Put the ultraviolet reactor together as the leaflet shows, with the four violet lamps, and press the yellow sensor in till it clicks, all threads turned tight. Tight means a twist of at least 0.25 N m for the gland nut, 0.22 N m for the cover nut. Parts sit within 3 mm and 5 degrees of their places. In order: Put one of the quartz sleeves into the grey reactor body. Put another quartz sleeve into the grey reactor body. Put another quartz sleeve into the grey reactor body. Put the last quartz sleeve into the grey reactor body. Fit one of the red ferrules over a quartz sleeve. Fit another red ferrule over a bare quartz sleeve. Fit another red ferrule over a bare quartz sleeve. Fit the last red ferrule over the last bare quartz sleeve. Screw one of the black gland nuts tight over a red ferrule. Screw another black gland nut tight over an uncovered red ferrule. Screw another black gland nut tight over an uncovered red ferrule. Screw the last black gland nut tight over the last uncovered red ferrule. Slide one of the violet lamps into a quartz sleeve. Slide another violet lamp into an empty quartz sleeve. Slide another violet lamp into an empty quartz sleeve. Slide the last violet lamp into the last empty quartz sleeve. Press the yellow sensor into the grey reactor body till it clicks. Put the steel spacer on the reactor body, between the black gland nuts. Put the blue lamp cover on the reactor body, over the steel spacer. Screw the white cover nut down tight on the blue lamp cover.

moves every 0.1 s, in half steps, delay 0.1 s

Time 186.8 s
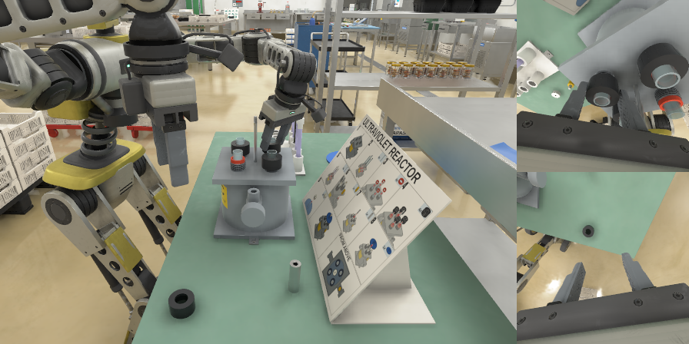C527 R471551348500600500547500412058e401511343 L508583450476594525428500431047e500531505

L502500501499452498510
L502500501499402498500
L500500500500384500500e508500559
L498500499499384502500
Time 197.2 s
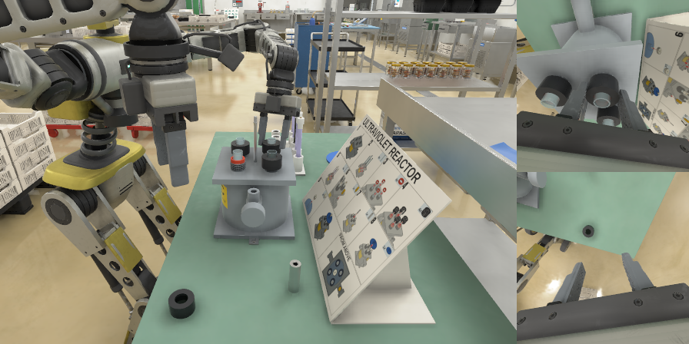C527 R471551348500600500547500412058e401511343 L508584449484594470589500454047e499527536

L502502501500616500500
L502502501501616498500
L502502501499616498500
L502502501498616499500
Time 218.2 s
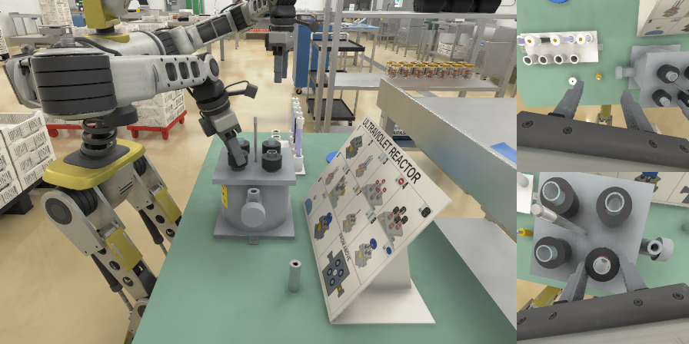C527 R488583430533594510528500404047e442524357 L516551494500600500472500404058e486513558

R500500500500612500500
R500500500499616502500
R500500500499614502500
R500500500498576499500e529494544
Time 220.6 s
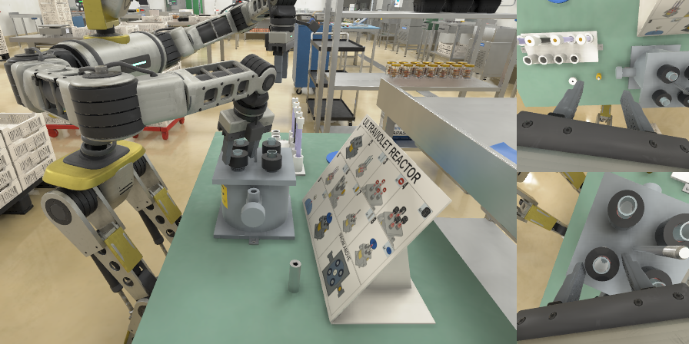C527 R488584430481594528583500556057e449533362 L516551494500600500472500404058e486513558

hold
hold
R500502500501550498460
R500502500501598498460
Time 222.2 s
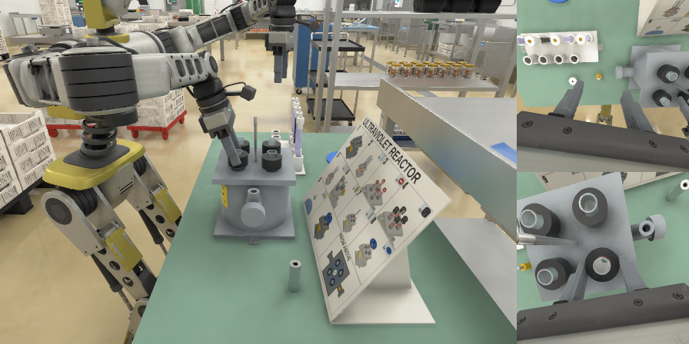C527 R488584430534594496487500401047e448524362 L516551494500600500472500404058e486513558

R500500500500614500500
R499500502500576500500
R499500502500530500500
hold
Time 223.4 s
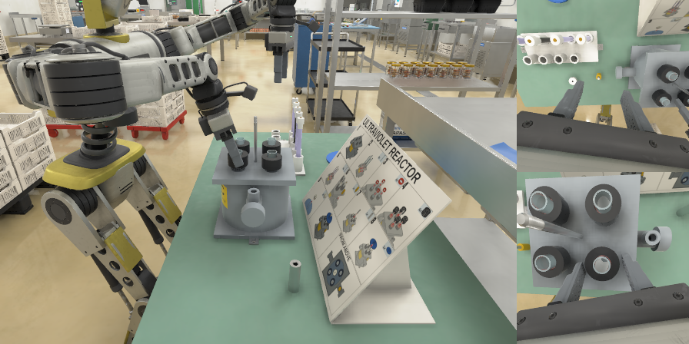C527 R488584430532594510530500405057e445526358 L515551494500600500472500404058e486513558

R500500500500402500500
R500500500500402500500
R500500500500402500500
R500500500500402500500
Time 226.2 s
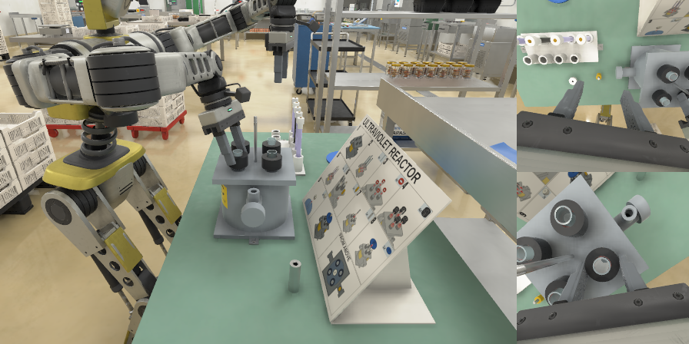C527 R488584430529594482446500416047e453525368 L516551494500600500472500404058e486513558

R499500502498530499500
hold
hold
R500500500499450502510
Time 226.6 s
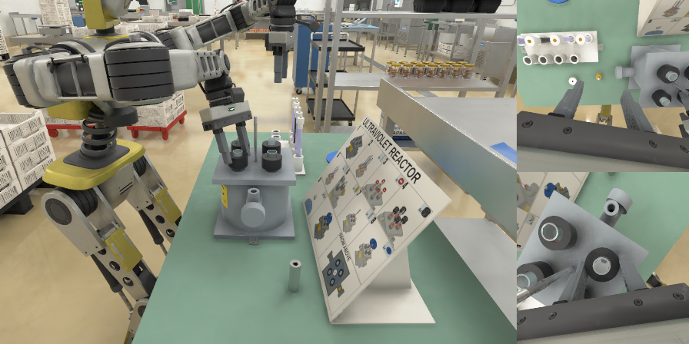C527 R488584430524594475428500431047e457524374 L516551494500600500472500404058e486513558

R500500500501402502500
R500500500502384501500
R500500500500384500500e447508438
R500500500500390500500
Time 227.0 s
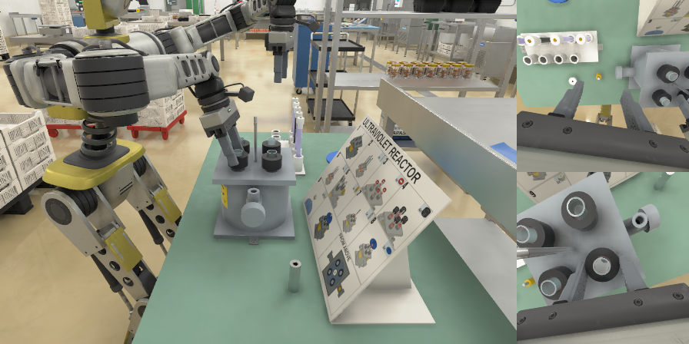C527 R488584430534594496489500401047e450525365 L515551494500600500472500404058e486513558

R500500500500396500500
R500500500500400500500
R500500500500402500500
R500500500500402500500
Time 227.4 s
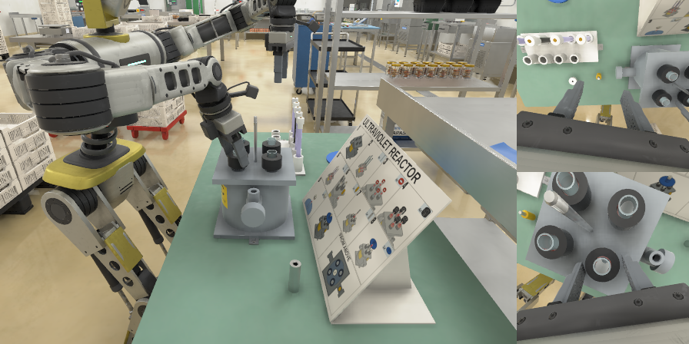C527 R488584430526594521563500422057e441528355 L515551494500600500472500404058e486513558

R500500500500404500500
R501500498500402500500e507510504
R500500500500396500500
R500500500500392500500
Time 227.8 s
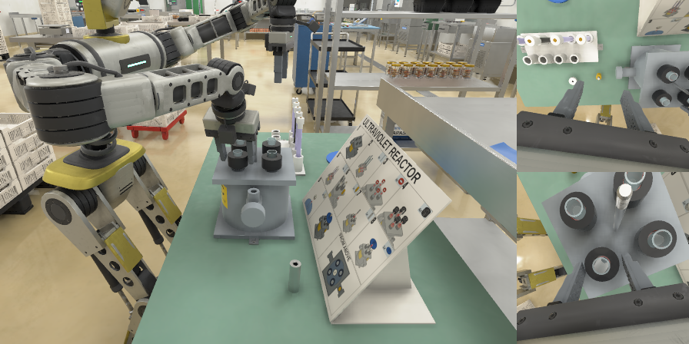C527 R488584429505594533599500485057e440531354 L515551494500600500472500404058e486513558

R500500500500388500500
R502500501501388498500
R501500502501424498500
R499500502500470500500
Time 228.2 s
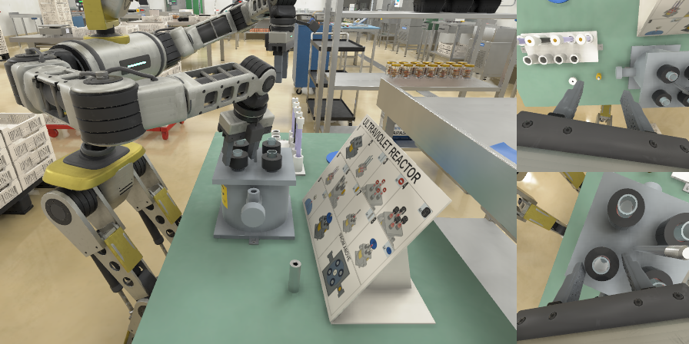C527 R488584430479594527579500562057e449534362 L516551494500600500472500404058e486513558

hold
hold
R501502498500550500460e476492474
R501502498500598500460
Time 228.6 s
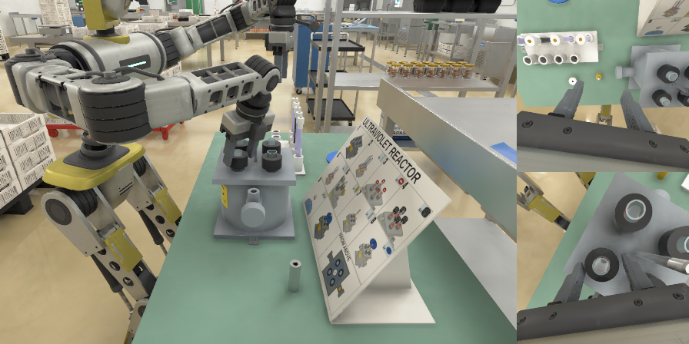C527 R488584430478594527578500563057e451534364 L516551494500600500472500404058e486513558

R498500499500612500460
R500500500500612500490
R499500502501606498490
R500500500500600500490e479476485
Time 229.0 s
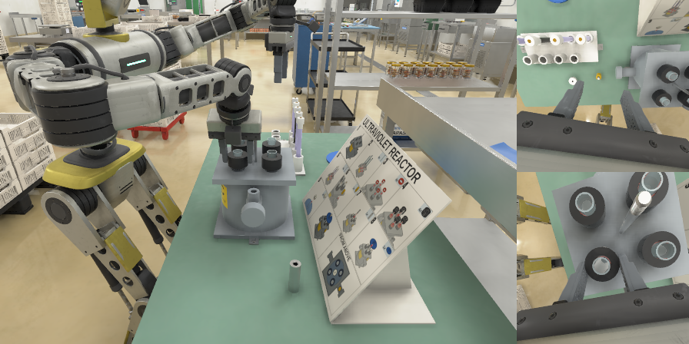C527 R488585430502594534600500494047e441532355 L515551494500600500472500404058e486512558

R499500502500596500500
R499500502500596500500
R499500502500598500500
R499500502500600500500
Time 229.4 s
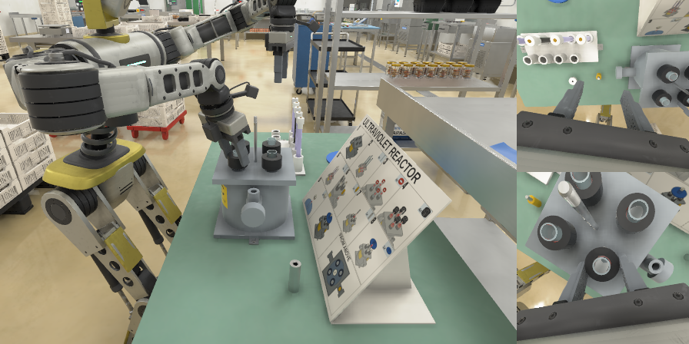C527 R488585430527594521562500421047e439528354 L516551494500600500472500404058e486513558

R499500502500600500500
R500500500499606502500
R500500500499612502500
R502500501500616500500
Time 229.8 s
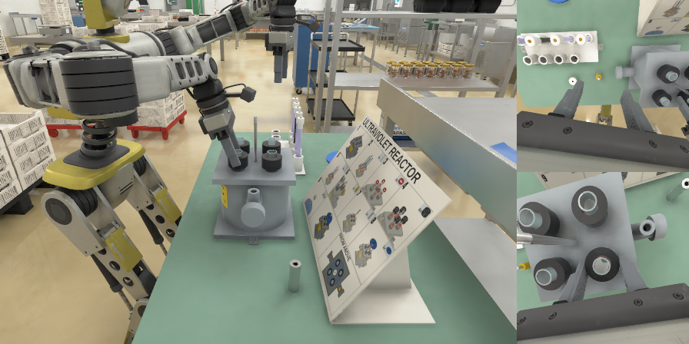C527 R488585430534594496487500401047e448525362 L516551494500600500472500404058e486513558

R502500501498614499500
R500500500498576499500
R500500500500530500500
hold
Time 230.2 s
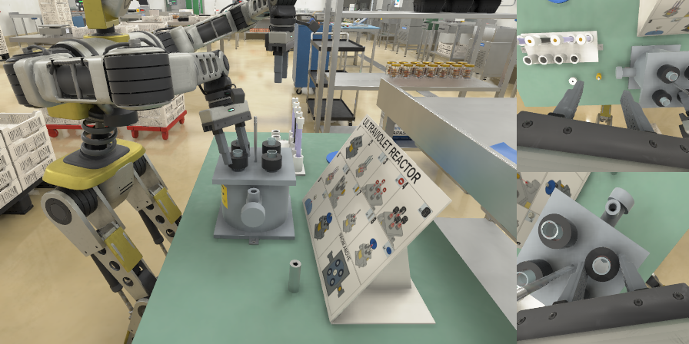C527 R488585430524594476429500430047e457526373 L516551494500600500472500404058e486513558

hold
R500500500499450502510
R500500500499402502500
R500500500500386500500e452500438
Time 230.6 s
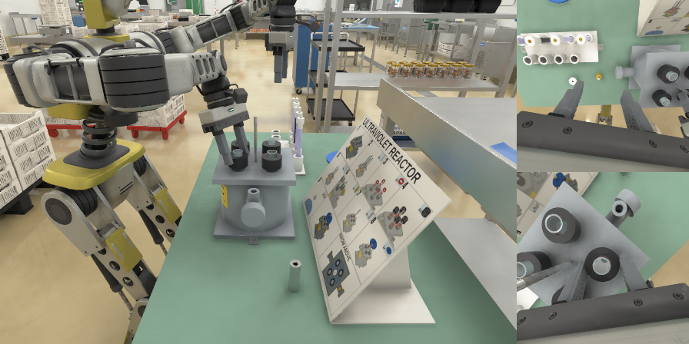C527 R488585430529594482448500415058e456526371 L516551494500600500472500404058e486513558

R500500500500384500500
R500500500500390500500e448502445
R498500499500396500500
R500500500500400500500e464506468
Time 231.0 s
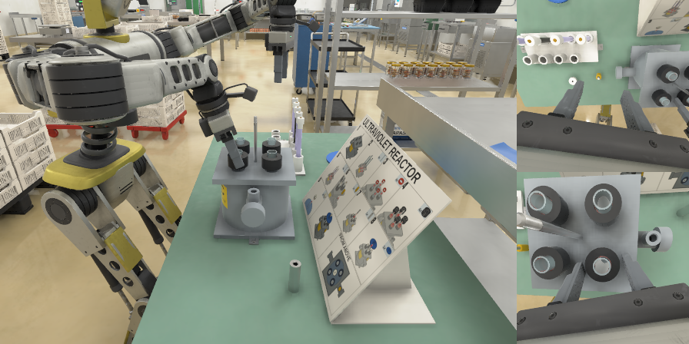C527 R488585430532594510529500404057e445526359 L516551494500600500472500404058e486513558

R500500500500402500500
R500500500500402500500
R500500500500402500500
R502500499500402500500
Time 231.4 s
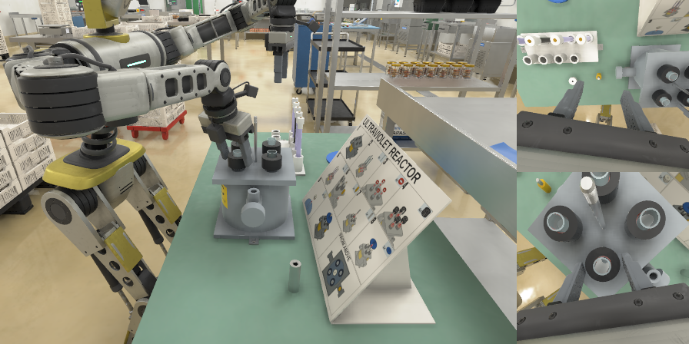C527 R488585430517594529587500450057e439529353 L515551494500600500472500404058e486513558

R502500501500398500500
R500500500500392500500
R500500500500388500500
R500500500500388500500e545504545
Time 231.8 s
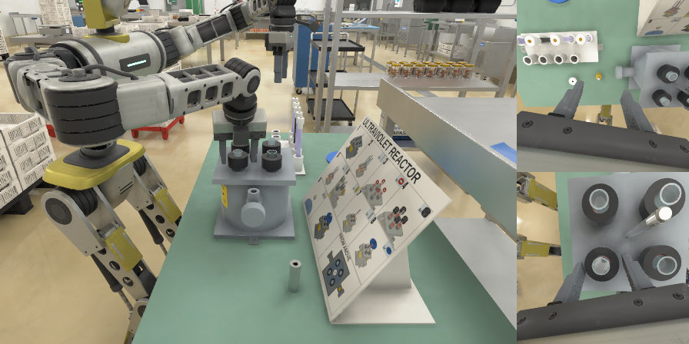C527 R488585430491594533596500526057e444533357 L516551494500600500472500404058e486513558

R499500502502422501500
hold
R501500498501494498500
R501500498
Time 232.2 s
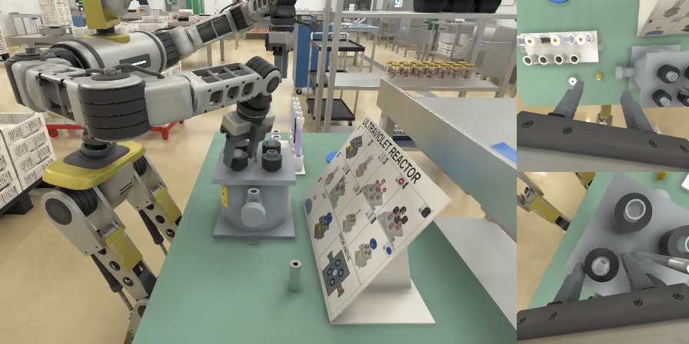C527 R488585430477594526575500566057e451534364 L516551494500600500472500404058e486513558

hold
R500500500498504499460
R500500500498540499460
R500502500500586500460
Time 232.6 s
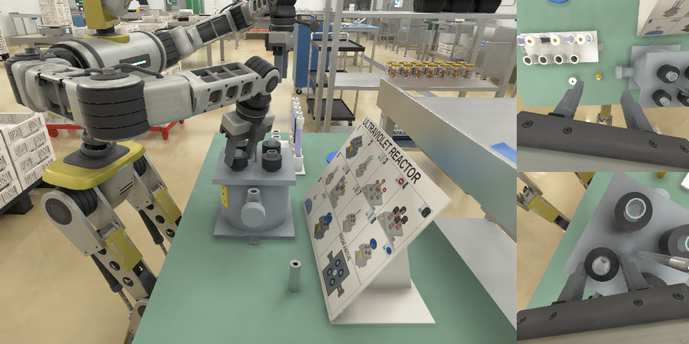C527 R488585430478594526578500563046e450533364 L516551494500600500472500404058e486513558

R500502500500610500490
R500502500500612500490e458480465
R500502500500606500490
R500502500500600500500
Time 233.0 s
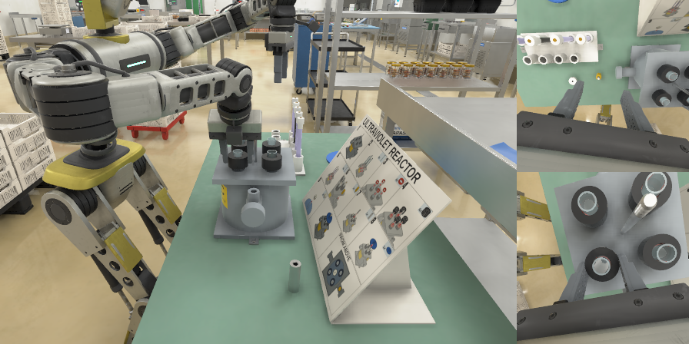C527 R488585430504594533599500488046e442531355 L515551494500600500472500404058e486513558

R500502500500598500500
R499502502500598500500
R499502502500596500500
R499502502500598500500
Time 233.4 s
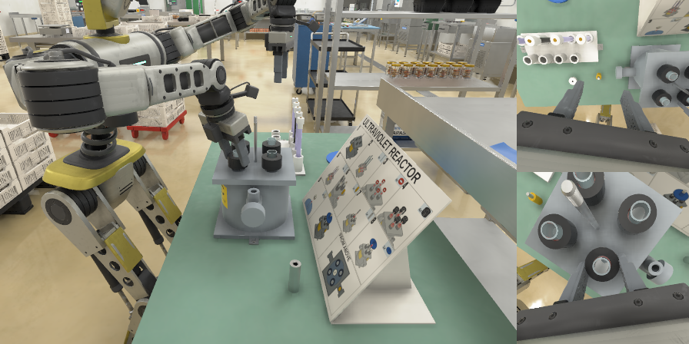C527 R488585430526594522564500423046e439527354 L515551494500600500472500404058e486513558

R499502502500600500500
R500502500500604500500
R500502500499612502500
R500502500499616502500
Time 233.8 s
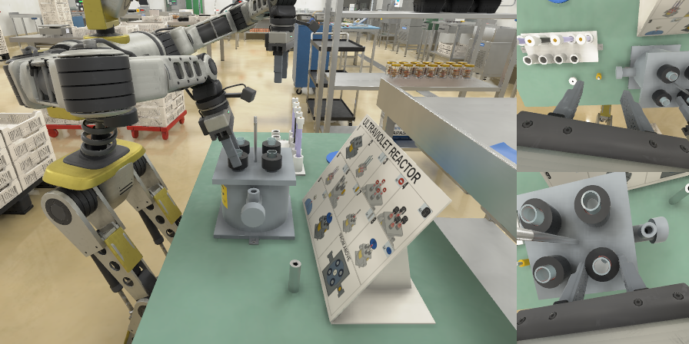C527 R488585430535594501503500400046e447525361 L516551494500600500472500404058e486513558

R502502501499616502500
R499502502499586502500
R499502502498540499500
hold
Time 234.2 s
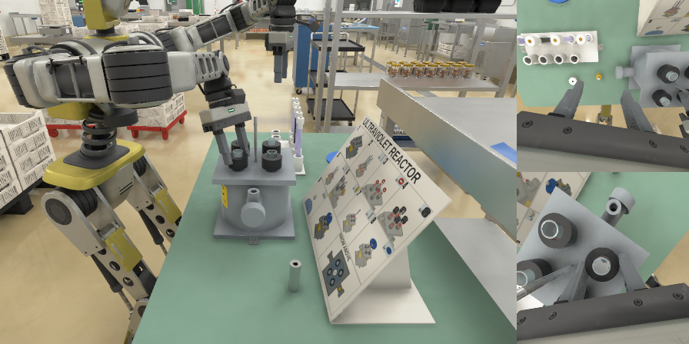C527 R488585430524594476429500430046e457525373 L516551494500600500472500404058e486513558

hold
R500502500499492502511
R500502500499450502500
R500500500499406502500
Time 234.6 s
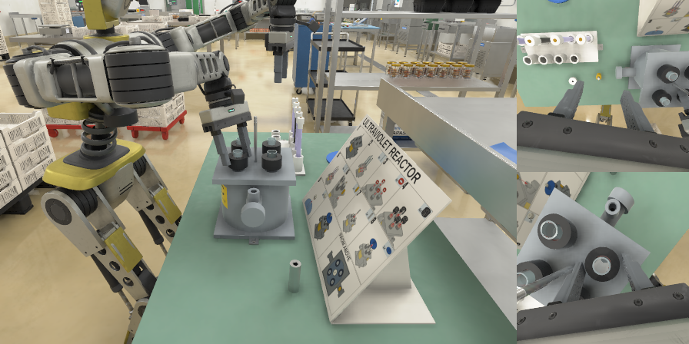C527 R488585430526594477433500426057e457525374 L516551495500600500472500404058e486513558

R498498499499388502500e452500436
R500500500502386501500
R500500500502390501500e446498444
R500500500500396500500
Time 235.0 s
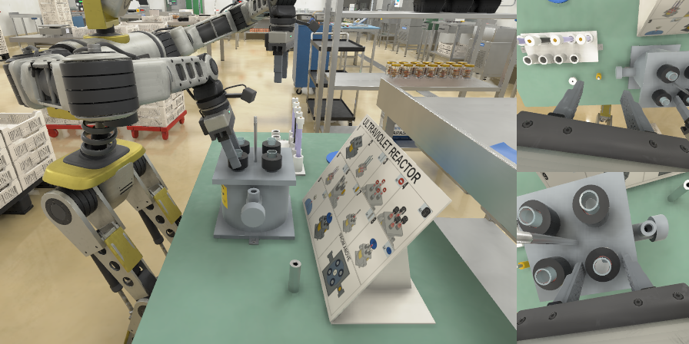C527 R488585430533594504510500401057e448526361 L515551494500600500472500404058e486513558

R500498500500400500500
R501500498500402500500e472512475
R501500498501402498500
R500500500500402500500
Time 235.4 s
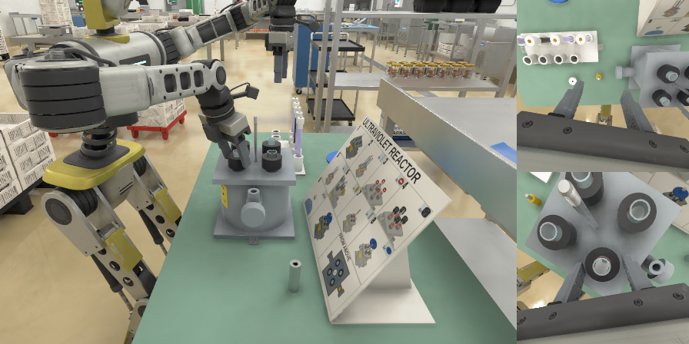C527 R488585430522594526576500435057e440527354 L515551494500600500472500404058e486513558

R502500501500402500500
R502500501500398500500
R500502500500394500500
R500500500501426498500
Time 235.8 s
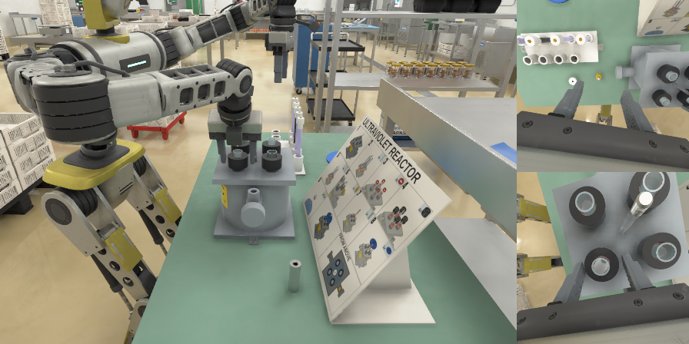C527 R488585430498594534600501505057e442531355 L516551494500600500472500404058e486513558

R500500500501472498500
R498500499
R500500500500500500500
R500500500
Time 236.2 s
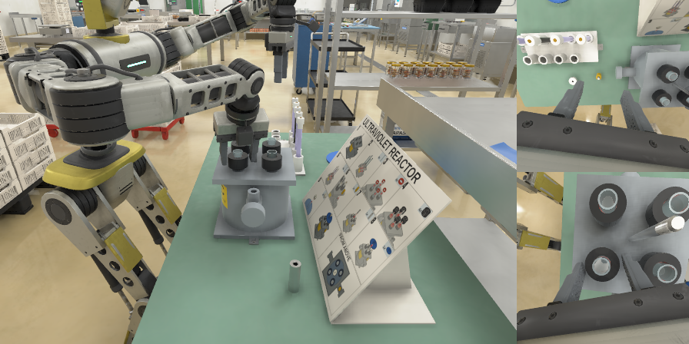C527 R488585430491594533596500528057e445533358 L515551494500600500472500404058e486513558

R500500500500502500460
R500500500500536500460
R500500500500580500490
R500500500500600500490
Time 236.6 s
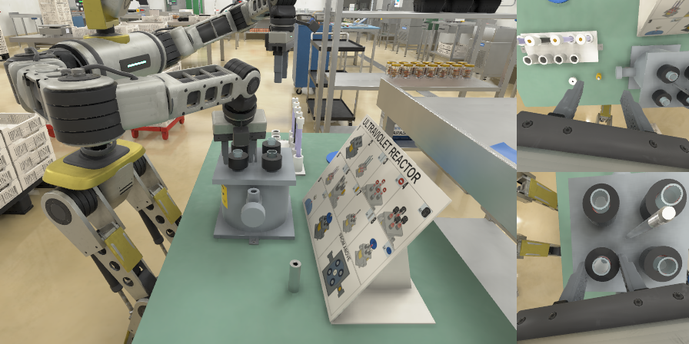C527 R488585430497594534600500508046e444533357 L515551494500600500472500404058e486513558

R500500500500602500490
R500500500500600500500
R500500500500598500500
R500500500500598500500
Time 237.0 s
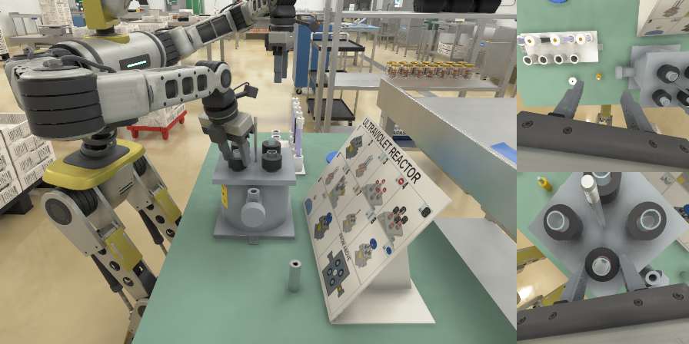C527 R488585430522594526577500437046e439529353 L515551494500600500472500404058e486513558

R500500500500598500500
R499500502500598500500
R499500502499604502500
R499500502499610502500
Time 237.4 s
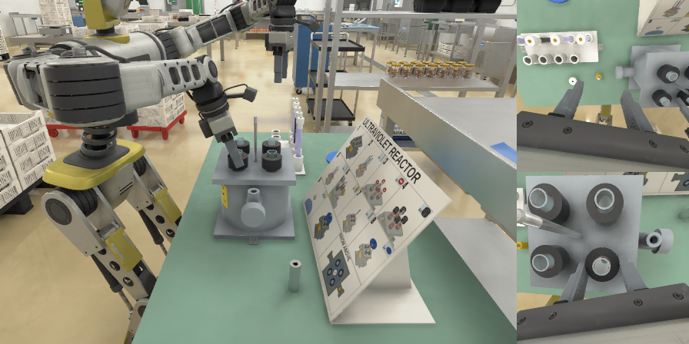C527 R488585430534594505513500401046e444527358 L516551494500600500472500404058e486513558

R500500500500612500500
R500500500500610500500
R499500502500576500500
R500500500500532500500
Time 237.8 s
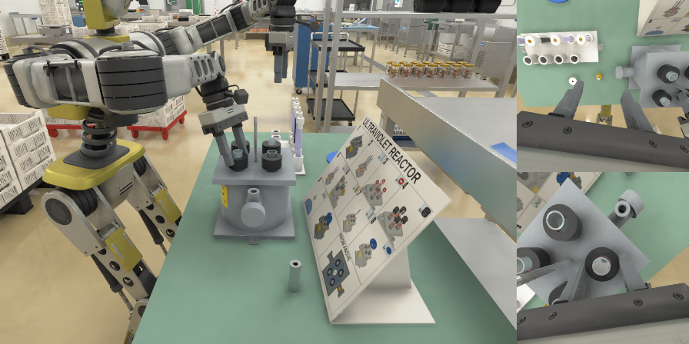C527 R488585430527594479438500421046e455526371 L516551495500600500472500404058e486513558

R500500500500510500500
hold
R500500500500506500512 L500500500500500500484
hold
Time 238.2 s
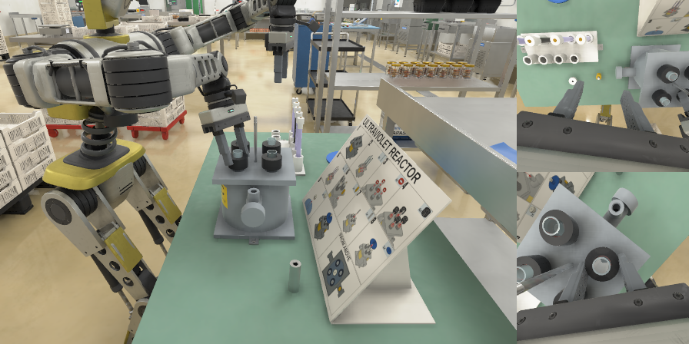C527 R488585430526594477435500424047e457526373 L515551494500600500472500404058e486513558

hold
hold
R500498500
R500480500 L508502507500502500500
